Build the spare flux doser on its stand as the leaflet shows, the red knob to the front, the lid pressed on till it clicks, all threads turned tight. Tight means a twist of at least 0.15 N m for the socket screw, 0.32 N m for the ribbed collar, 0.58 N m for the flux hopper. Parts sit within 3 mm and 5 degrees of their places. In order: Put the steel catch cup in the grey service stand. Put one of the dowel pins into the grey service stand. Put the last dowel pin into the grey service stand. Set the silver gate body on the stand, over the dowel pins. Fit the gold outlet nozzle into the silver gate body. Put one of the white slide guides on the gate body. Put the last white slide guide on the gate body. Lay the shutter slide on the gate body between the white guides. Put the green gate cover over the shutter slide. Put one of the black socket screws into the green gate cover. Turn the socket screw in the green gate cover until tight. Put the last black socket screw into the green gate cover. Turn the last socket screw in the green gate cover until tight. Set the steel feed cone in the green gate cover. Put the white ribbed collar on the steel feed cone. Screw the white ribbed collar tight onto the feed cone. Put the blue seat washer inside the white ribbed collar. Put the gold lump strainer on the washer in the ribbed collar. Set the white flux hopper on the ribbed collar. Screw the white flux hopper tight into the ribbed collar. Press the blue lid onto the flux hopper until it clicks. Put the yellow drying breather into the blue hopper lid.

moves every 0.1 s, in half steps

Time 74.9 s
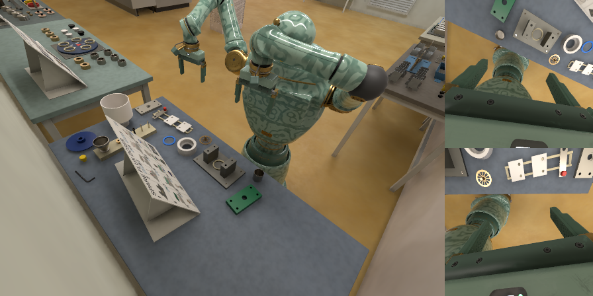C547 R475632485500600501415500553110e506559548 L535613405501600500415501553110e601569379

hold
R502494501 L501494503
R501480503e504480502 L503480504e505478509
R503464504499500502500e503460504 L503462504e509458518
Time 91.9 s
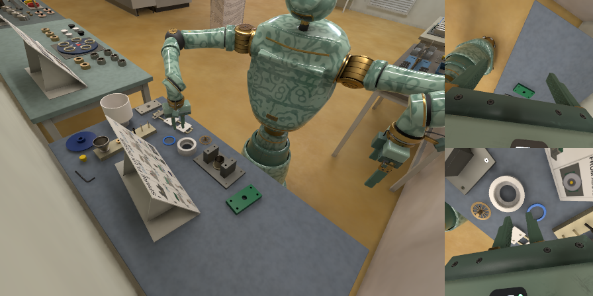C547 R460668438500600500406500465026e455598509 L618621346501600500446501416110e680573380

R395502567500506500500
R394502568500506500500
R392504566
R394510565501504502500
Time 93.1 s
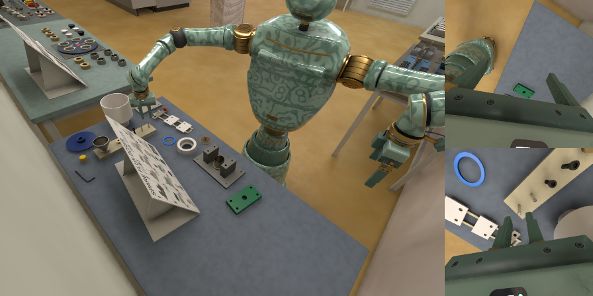C547 R419678463500600501404500472026e456600521 L618621346501600500446501416110e680573380

R499538498
R499550498
R502546499e500510483
R503536500
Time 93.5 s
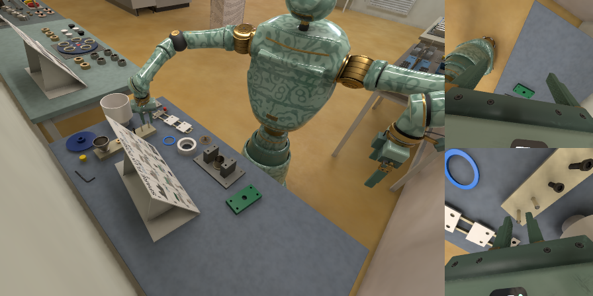C547 R419687463500600501404501472026e456603518 L617621346501600500446501416110e680573381

R501524502
R501514502
hold
hold
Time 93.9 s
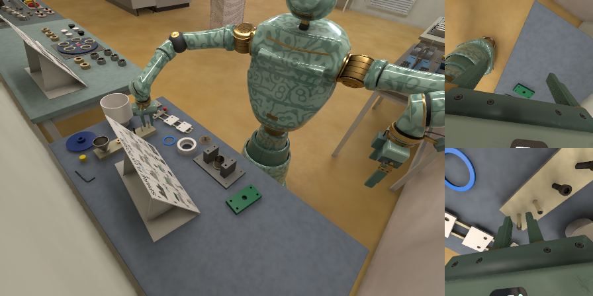C547 R419690463500600501404500472026e456604517 L617621346501600500446501416110e680573381

R501500502500500500474
hold
R500500500
hold
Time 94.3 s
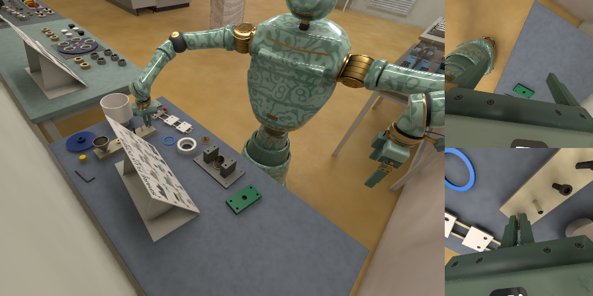C547 R419690463500600501404500472007e456604517 L618621346501600500446501416110e680573381

hold
hold
R500472500
R506446498
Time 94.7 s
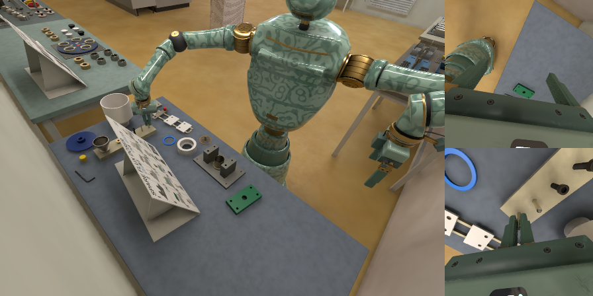C547 R419687463500600501404500472007e456604517 L617621346501600500446501416110e680573381

R530434483
R556440464
R580452447
R600462437
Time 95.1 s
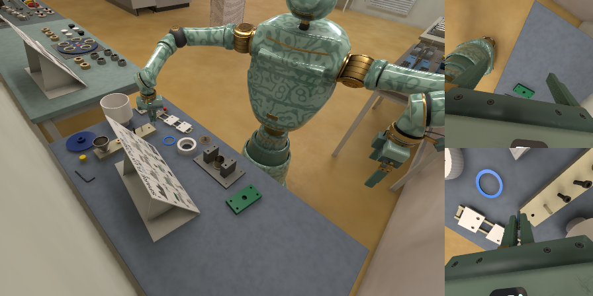C547 R432676455499600501404499472007e456599520 L618621346501600500446501416110e680573381

R611472431
R611476429
R611478428e493494443
R611478428500502497500
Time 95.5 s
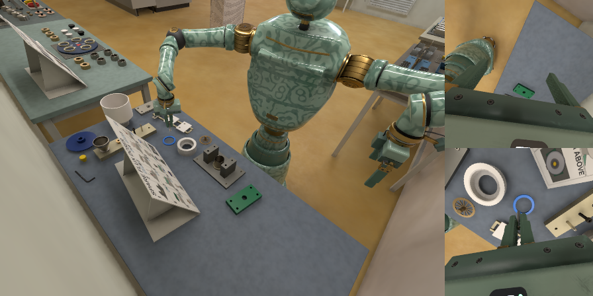C547 R454671440499600501404499472007e455599512 L618621346501600500446501416110e680573380

R612478430
R611480431
R611478431
R609480432
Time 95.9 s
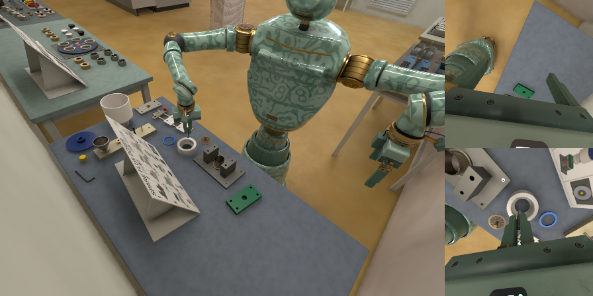C547 R477666426500600501404500473007e455598496 L618621346501600500446501416110e680573381

R609484432
R603490434
R579504449
R551514468
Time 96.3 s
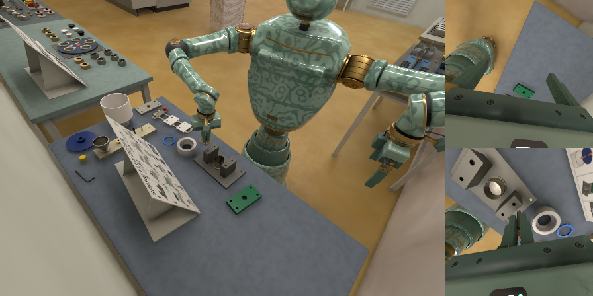C547 R494665415500600501404500473007e460598477 L618621346501600500446501416110e680573381

R525512487
hold
R501500502498502501500
hold
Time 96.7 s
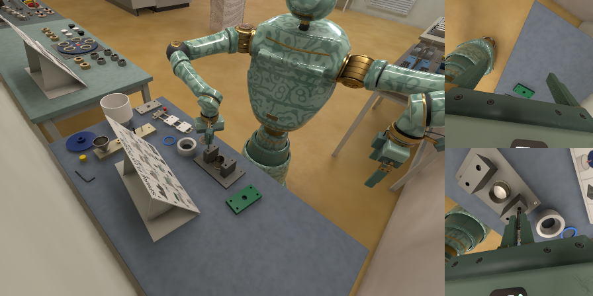C547 R498667413499600500404500473007e462599474 L618621346501600500446501416110e680573380

R498500501500500500500
R498498501
hold
R500500500
R500514500
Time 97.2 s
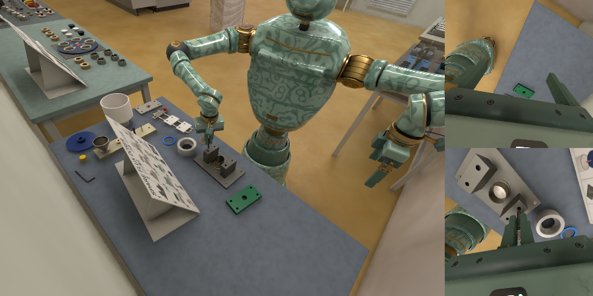C547 R498667413500600500404500473007e461599474 L618621346501600500446501416110e680573381

R501526502
R498526501
R500522500
R501520502
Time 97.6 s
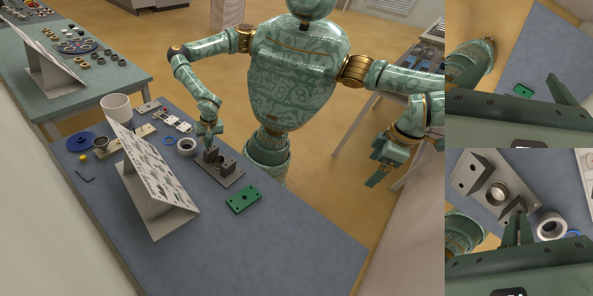C547 R497672413500600501404500473007e462602474 L618621346501600500446501416110e680573381

R501520502
R501514502
hold
R500500500
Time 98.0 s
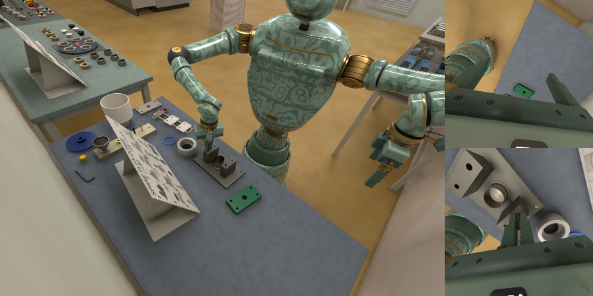C547 R498675413500600500404500473007e462604474 L618621346501600500446501416110e680573381

hold
R500500500500500500513
hold
hold
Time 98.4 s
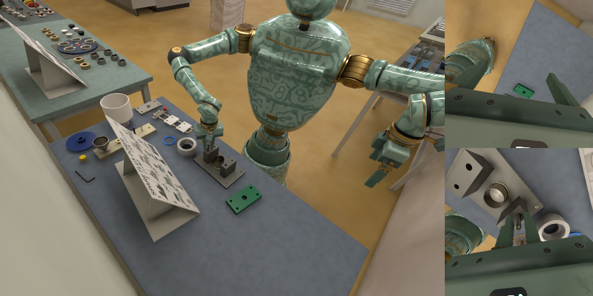C547 R498675413500600501404500473020e462604474 L618621346501600500446501416110e680573381

hold
R501494502
R501472502
R497448502
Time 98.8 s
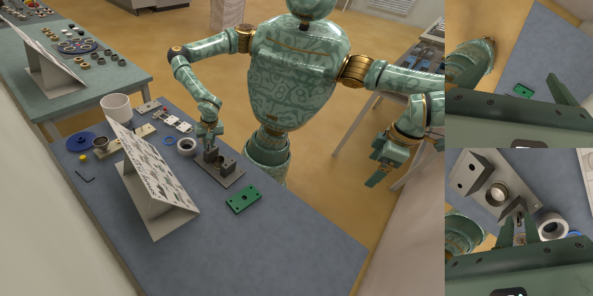C547 R498672413500600500404500473020e462603474 L618621346501600500446501416110e680573381

R486438508
R469442515
R436462532
R407480546
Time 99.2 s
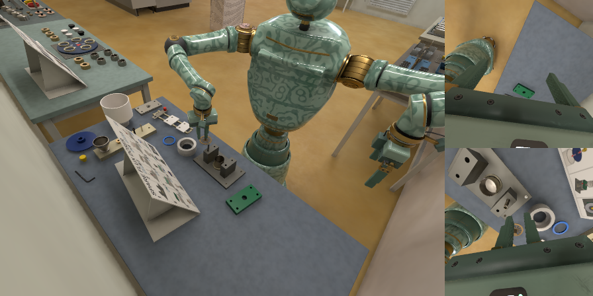C547 R488662417500600500404500473020e459596480 L618621346501600500446501416110e680573381

R391498558
R387506558500500500506
R385512559
R387512558501498502500
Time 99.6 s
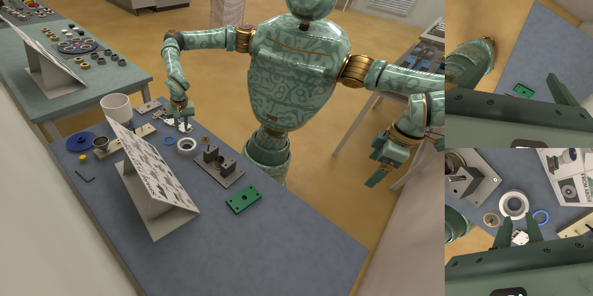C547 R465663429500600500404500473026e455597498 L618621346501600500446501416110e680573381

R385514559
R385512557
R385512559
R387512558
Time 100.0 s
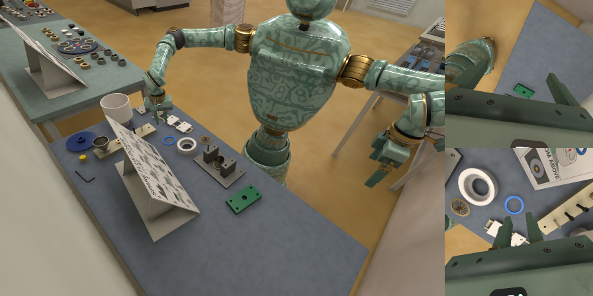C547 R441666441500600501404500472026e455598510 L618621346501600500446501416110e680573381

R388516557
R389520554
R395532552e500506497
R410540546
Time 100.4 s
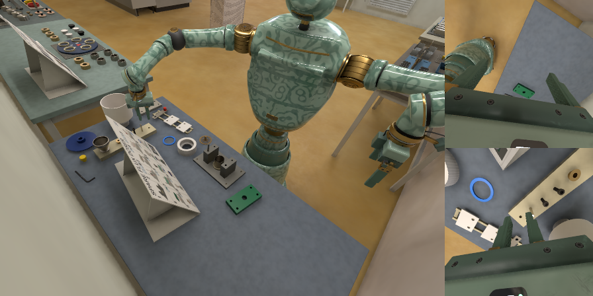C547 R418671452501600501404501472026e455599513 L618621346501600500446501416110e680573381

R438542530
R471540514
R491524501
hold
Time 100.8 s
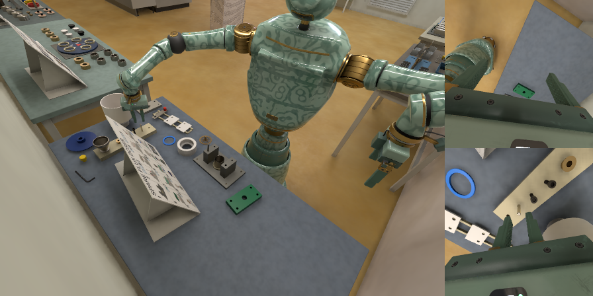C547 R412678456500600501404500472026e455602510 L618621346501600500446501416110e680573381

R500500500
hold
R501502502
R503518500
R503536500
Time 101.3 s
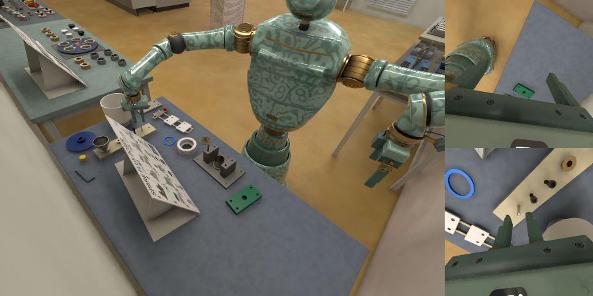C547 R412679456500600501404500472026e455603510 L618621346501600500446501416110e680573381

R502546499
R500544500500498500500
R500536500
R501526502
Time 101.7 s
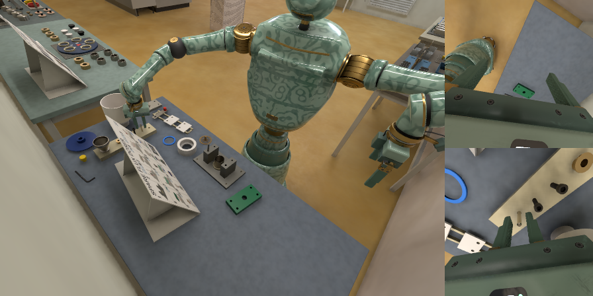C547 R412689456500600501404501471026e456607507 L618621346501600500446501416110e680573381

R501512502
R500504500
hold
hold
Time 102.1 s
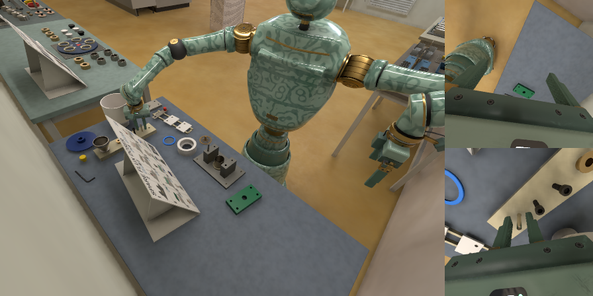C547 R412690456500600501404500471026e456608506 L618621346501600500446501416110e680573381

R501498502500500500474
hold
hold
R500500500
hold
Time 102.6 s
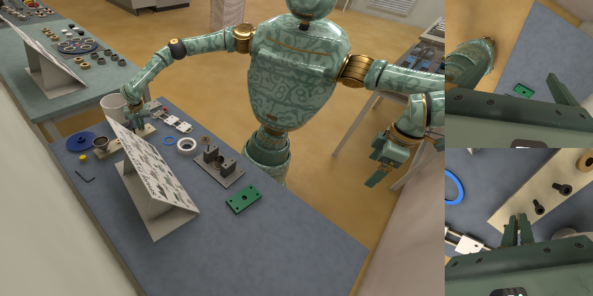C547 R412690456500600501404500471007e456608506 L618621346501600500446501416110e680573381

hold
R500474500
R505450496
R519440481
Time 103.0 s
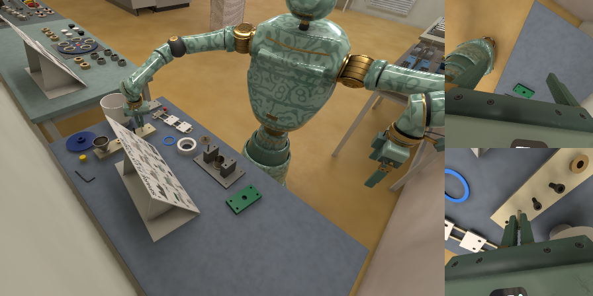C547 R413684455500600501404500471007e456606508 L617621346501600500446501416110e680573381

R539448462
R560458436
R574466421e498484470
R582474413e499486458
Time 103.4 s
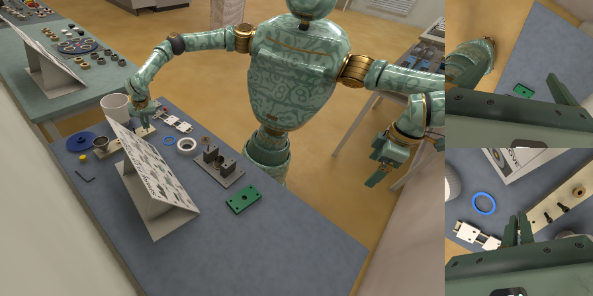C547 R425676441499600501404500471007e455602506 L618621346501600500446501416110e680573381

R585478413
R589482412499502498500
R589484415
R592486423
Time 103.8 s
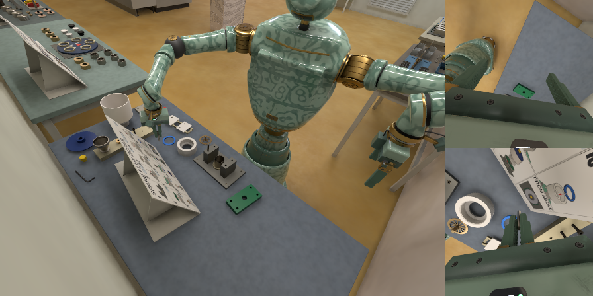C547 R441673425500600501404500473007e456601495 L618621346501600500446501416110e680573380

R597484426
R602482433
R607484436e517488438
R609484445
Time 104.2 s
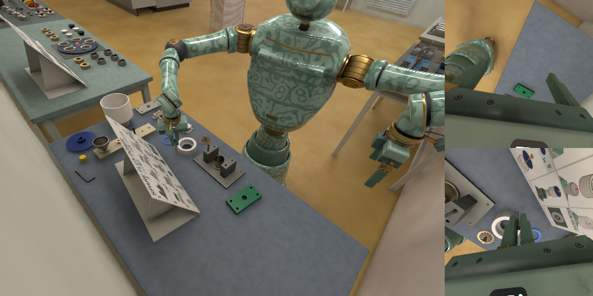C547 R465669409499600500404500472007e459600482 L618621346501600500446501416110e680573380

R612484450
R614484459
R616484465
R618484468
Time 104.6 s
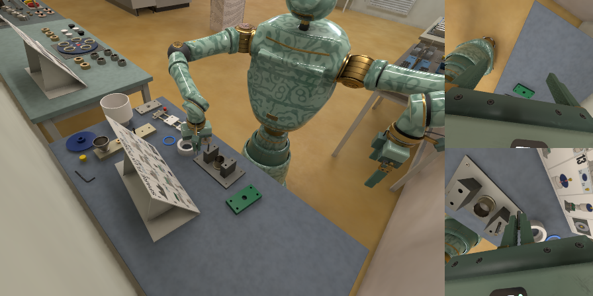C547 R489666401499600500404499472007e464598470 L618621346501600500446501416110e680573380

R618486468
R618492471
R612498473
R586508479
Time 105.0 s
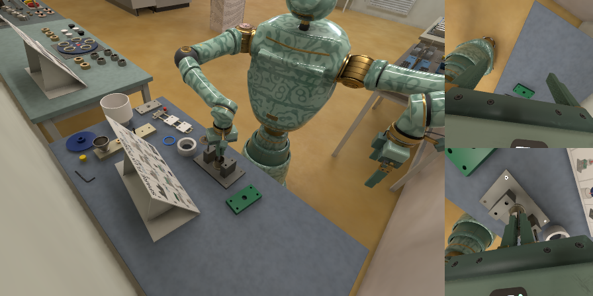C547 R512665395499600500404499472007e472596456 L618621346501600500446501416110e680573380

R557514486
R525512494
R507504500500502500500
hold
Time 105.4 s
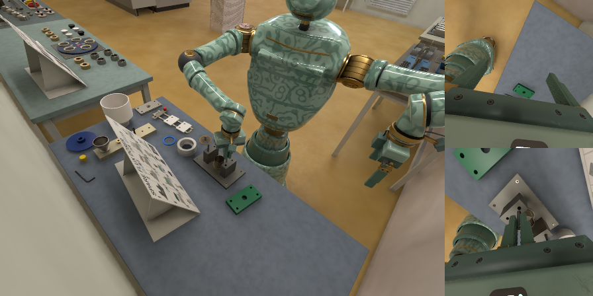C547 R517667394499600501404500473007e476598452 L618621346501600500446501416110e680573380

R500498500500500500500
R500498500
R500502500
R498514501
R498526501
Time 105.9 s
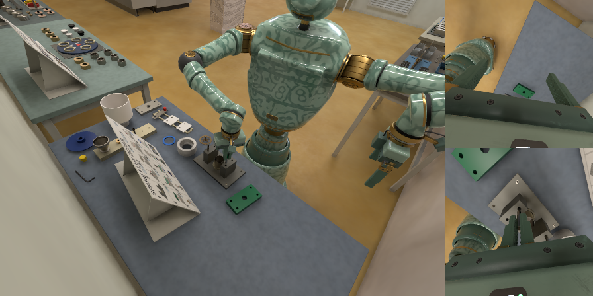C547 R517669394500600501404500473007e477598452 L618621346501600500446501416110e680573381

R500526500
R500520500
R500520500
R501520502
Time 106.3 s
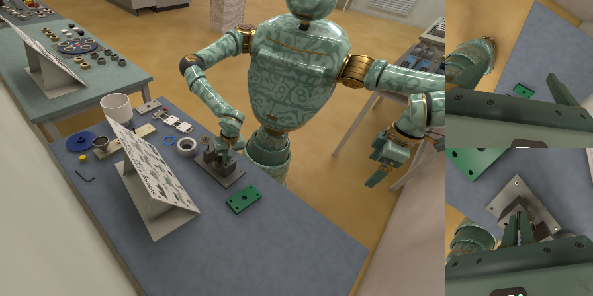C547 R517674393500600501404500473007e477602452 L618621346501600500446501416110e680573381

R501512502
R501504502
hold
hold
R501500502500500500513
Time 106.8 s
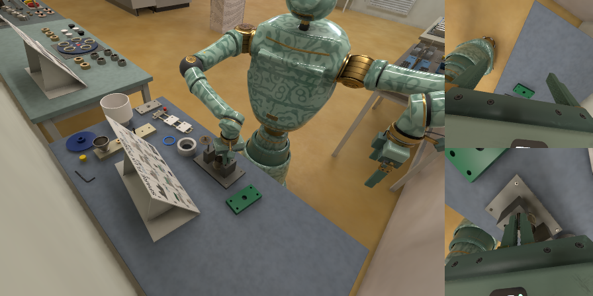C547 R517675393499600500404500473012e478603452 L618621346501600500446501416110e680573381

hold
hold
hold
R500486500
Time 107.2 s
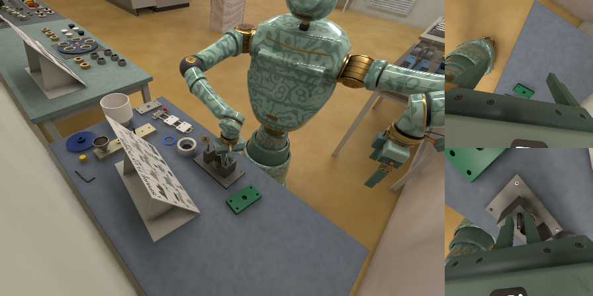C547 R517675394499600500404500473020e478603452 L618621346501600500446501416110e680573381

R500464500
R498444501
R498432501
R500434500
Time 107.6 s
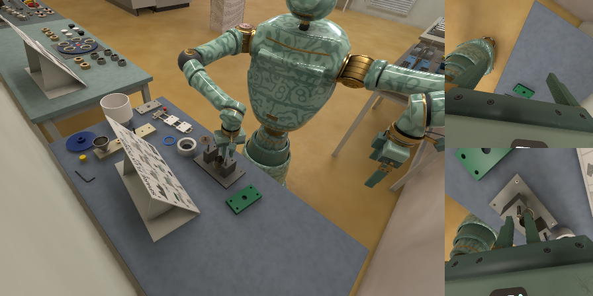C547 R517665394499600500404499473020e476597452 L618621346501600500446501416110e680573381

R500438500
R501456502
hold
hold
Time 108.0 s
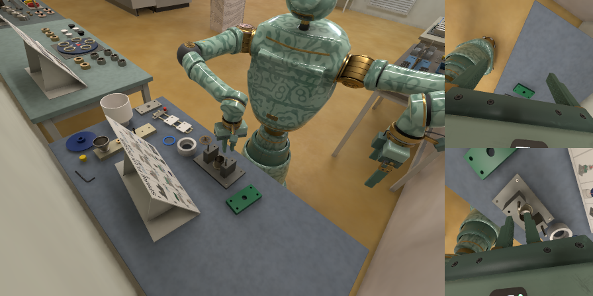C547 R517656394499600500404499473020e476591452 L618621346501600500446501416110e680573381

hold
hold
hold
B502499497
B504499493
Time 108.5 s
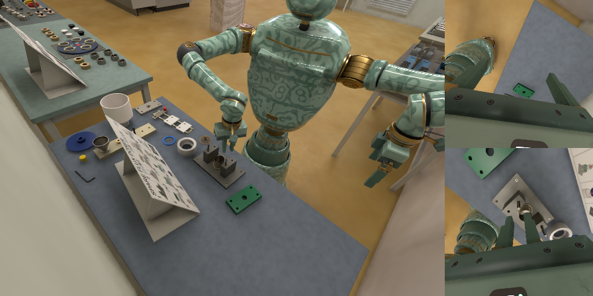C547 R516656394499600500404499473020e476591452 L617621346501600500446501416110e680573380

B508498488
B511496482
B514495477
B517494472
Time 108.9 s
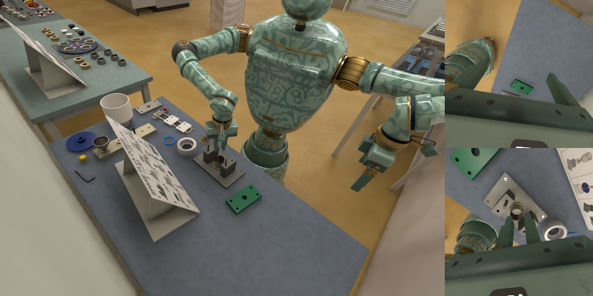C547 R507657395499600500402499479020e470591455 L605621341501600500441501419110e671573373

B519493468
B521492465
B523491462
B525491460
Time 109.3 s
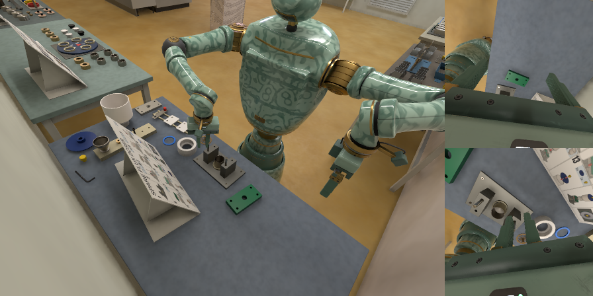C547 R490656399499600501401499489020e460591462 L581621335501600500433501425110e652573361

B526491458
B526490457
B526490457
B526490456
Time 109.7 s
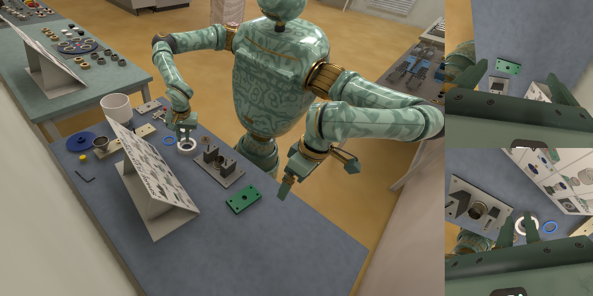C547 R470656405500600501400500501020e449591472 L553621331501600500425501434110e626573348

B525491458
B524491461
B523492463
B521493466
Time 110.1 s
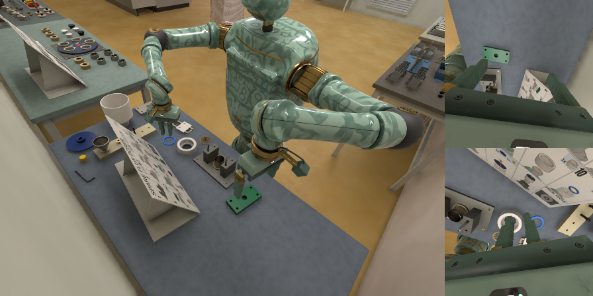C547 R453657413500600501401500513020e439591482 L527621330501600500418501443110e601573339

B518493470
R502498501 B515494474
B513496479
B510497484
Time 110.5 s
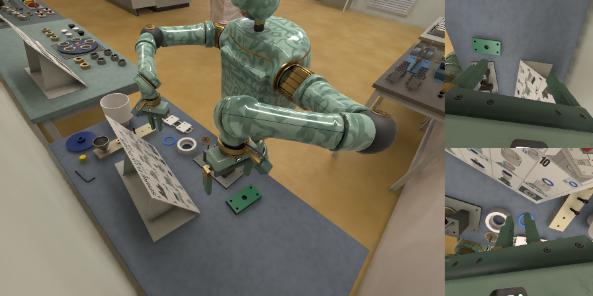C547 R443656420500600501402500520020e433591490 L511621332501600499414501449110e584573334

B507498490
B503499495
hold
hold
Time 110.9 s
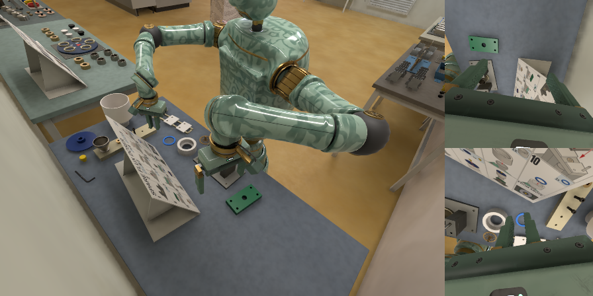C547 R441656421500600501402500521020e432591492 L508621332501600499413501450110e579573333

hold
hold
hold
hold
R489508532500504500540
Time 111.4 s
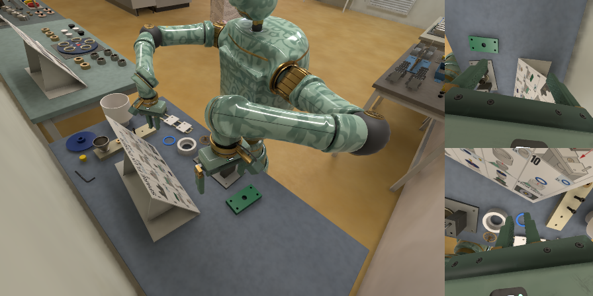C547 R441656421500600501402500521020e432591492 L508621332501600499413501450110e579573333

R477518566500508500540
R463526598500512500540
R460530610500516500531
R456532617500520500500
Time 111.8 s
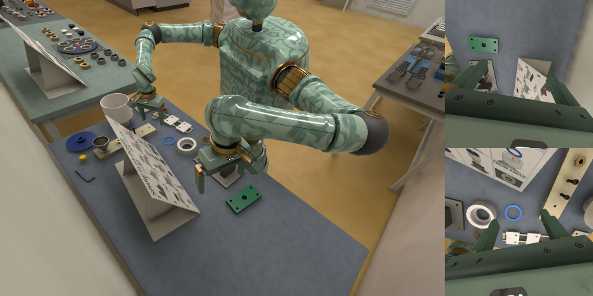C547 R434661438500600500404499529084e429593509 L508621332501600500413501450110e580573333

R457532617500520500500
R456532617500522500500
R456532617501522498500
R457532615503522499500
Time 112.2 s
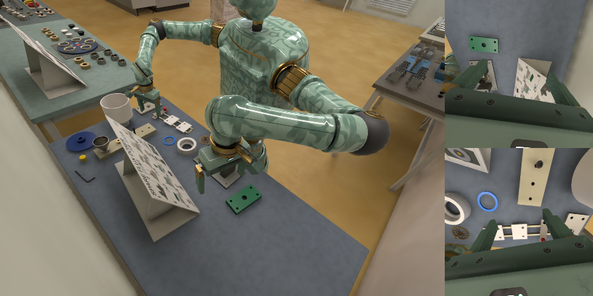C547 R425668462500600500410500543084e432596533 L508621332501600500413501450110e580573333

R457532615502524501500
R457532615502524501500
R459532616500522500500
R457534615500520500500
